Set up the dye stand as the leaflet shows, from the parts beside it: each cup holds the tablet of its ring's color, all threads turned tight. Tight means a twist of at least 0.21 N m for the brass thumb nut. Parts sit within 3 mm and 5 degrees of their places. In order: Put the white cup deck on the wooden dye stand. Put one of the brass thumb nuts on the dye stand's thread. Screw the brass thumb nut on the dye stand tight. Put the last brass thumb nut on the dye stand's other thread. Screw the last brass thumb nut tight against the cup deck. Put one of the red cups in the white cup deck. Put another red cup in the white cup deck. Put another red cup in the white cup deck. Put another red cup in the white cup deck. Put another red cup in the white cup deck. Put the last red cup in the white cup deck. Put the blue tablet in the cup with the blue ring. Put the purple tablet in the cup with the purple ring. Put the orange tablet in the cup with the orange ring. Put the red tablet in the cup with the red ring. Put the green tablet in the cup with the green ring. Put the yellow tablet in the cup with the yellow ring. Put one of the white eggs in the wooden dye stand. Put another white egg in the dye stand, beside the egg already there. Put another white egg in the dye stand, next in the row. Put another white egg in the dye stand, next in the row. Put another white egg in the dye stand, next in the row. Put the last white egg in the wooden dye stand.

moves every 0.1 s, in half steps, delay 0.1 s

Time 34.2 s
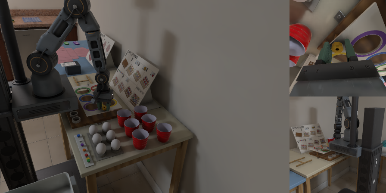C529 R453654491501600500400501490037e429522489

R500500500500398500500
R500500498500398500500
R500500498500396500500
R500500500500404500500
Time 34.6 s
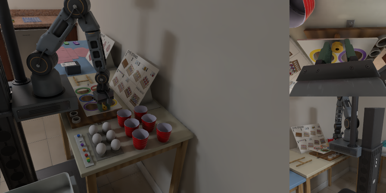C529 R453654491500600500436500423037e429522489

R500500500500440500500
R500500500500480500500
hold
R500500500500500500463
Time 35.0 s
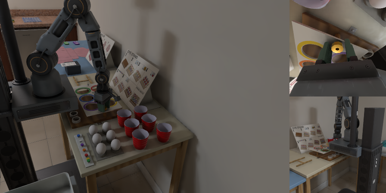C529 R453654491500600500459500409037e429522489

hold
hold
hold
hold
hold
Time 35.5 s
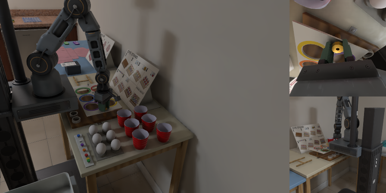C529 R453654491500600500459500409027e429522489

hold
hold
R500500500500544500500
R500500500500588500500
R500500500500602500500
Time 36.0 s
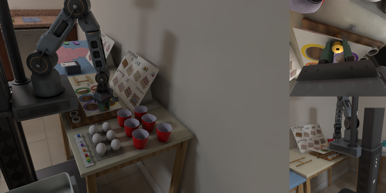C529 R453654491500600500432500426027e429522489

R500500498500604500500
R500500498500604500500
R500500498500602500500
R498500498500604500500
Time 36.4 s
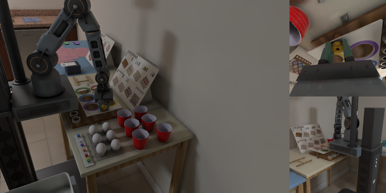C529 R453654491500600500400500496027e429522489

R498500498500604500500
R498500498500602500500
R498500498500604500500
R498500498500604500500
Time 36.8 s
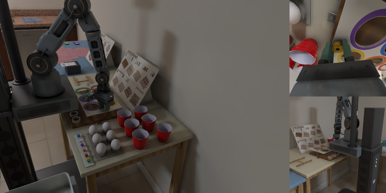C529 R453654491501600500426500568027e429522489

R498500498500604500500
R498500498500604500500
R498500498500604500500
R498500498500604500500
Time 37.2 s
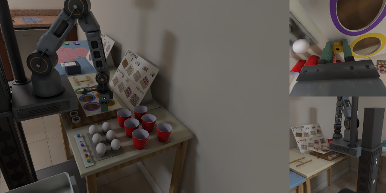C529 R453654491500600500506500600027e429522489

R496500501502602500500
R496500501502604500500
R496500501500604500500
R498500500500604502500
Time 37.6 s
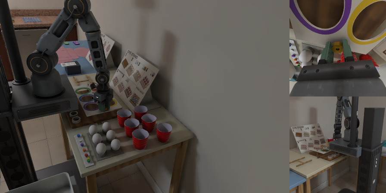C529 R453654491501600499568500573027e429522489

R498500500502602502500
R498500500500604500500
R498500500500604500500
R498500500502604500500
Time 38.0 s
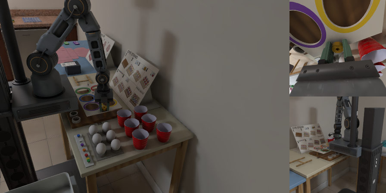C529 R453654490500600500600500504027e429522489

R498500500500604500500
R498500500500604500500
R498500500500602500500
R498500500500604500500
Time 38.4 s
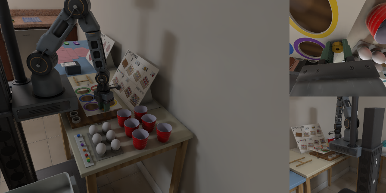C529 R453654491500600500573500432027e429522489

R498500500500598500510
R500500500500560500500
R500500500500520500500
hold
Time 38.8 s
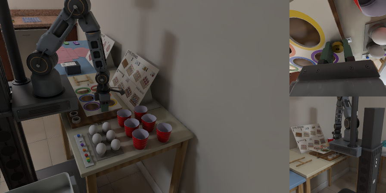C529 R453654491500600500534500406037e429522489

R500500500500492500500
R500500500500456500500
R500500500500418500500
R500500500500400500500
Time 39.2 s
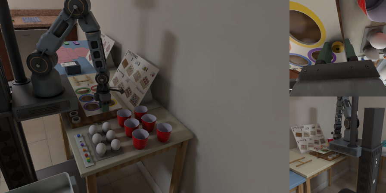C529 R453654491500600500562500422037e429522489

R500500500500396500500
R500500500500396500500
R500500500500398500500
R500500500500398500500
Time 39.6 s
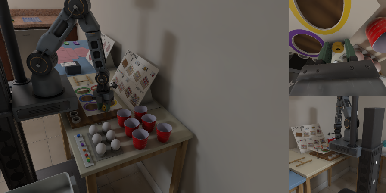C529 R453654491500600500599500489037e429522489

R500498500500398500500
R500498500500396500500
R500500500500396500500
R500502500500396500500
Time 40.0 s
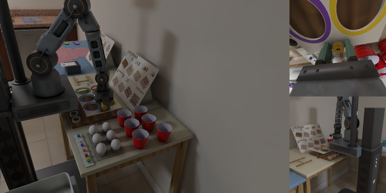C529 R453654491500600500578500563037e429522489

R500500500500396500500
R500500500500398500500
R500500500500398500500
R500500500500396500500
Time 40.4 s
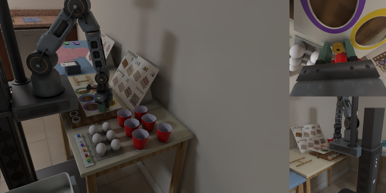C529 R453654491500600500511500599037e429522489

R500500500500396500500
R500500500500398500500
R500500500500398500500
R500500500498396500500
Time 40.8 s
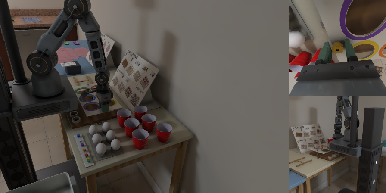C529 R453654491500600501438500578037e429522489

R500500500500396500500
R500500500500396500500
R502500500500398498500
R500500500500398500500
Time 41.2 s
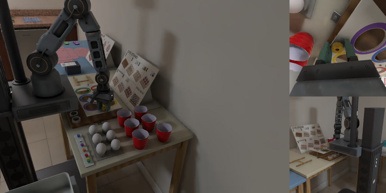C529 R453654491500600500401500511037e430522489

R500500500500396500500
R500500500500396500500
R500500500500398500500
R500500500500396500500
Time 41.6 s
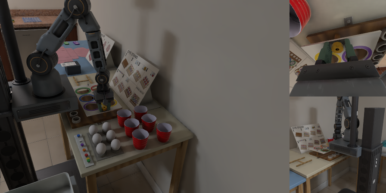C529 R453654491500600500422500438037e430522489

R500500500500404500500
R500498500500440500500
hold
R500500500
